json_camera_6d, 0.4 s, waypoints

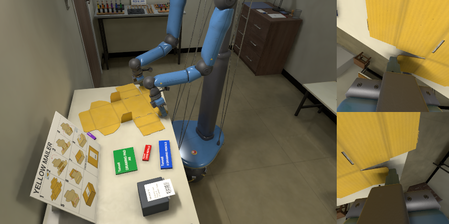R -192 -199 1608, 9 46 88, -45 -78 45, 0. L -25 14 1364, 36 79 50, -43 -33 84, 0. Base. Camera 929, 2 -76 -65
{"right": {"position": [-0.192, -0.199, 1.608], "rotation": [-0.891, 0.434, -0.136, -0.446, -0.776, 0.446], "gripper": 0.000}, "left": {"position": [-0.025, 0.014, 1.364], "rotation": [-0.829, 0.513, -0.222, -0.432, -0.335, 0.838], "gripper": 0.000}, "base": [0.000, 0.000, 0.000]}

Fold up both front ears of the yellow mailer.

{"right": {"position": [-0.179, -0.207, 1.574], "rotation": [-0.799, 0.542, -0.259, -0.507, -0.376, 0.776], "gripper": 0.000}, "left": {"position": [-0.035, -0.022, 1.363], "rotation": [-0.915, 0.392, -0.095, -0.380, -0.758, 0.530], "gripper": 0.000}, "base": [0.000, 0.000, 0.000]}
